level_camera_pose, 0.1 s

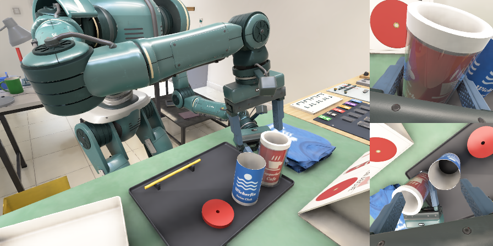R 163 239 406, 25 97 -3, -94 24 -25, 86. L 237 373 461, 27 27 -92, -96 0 -29, 72. Base. Camera 435, 0 47 88, 100 0 0
R541560351525597497406524475086 L559593365527527408404500471072 B500500500

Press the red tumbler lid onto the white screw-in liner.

R533563345534594498421527445090 L559593365527527408404500471068
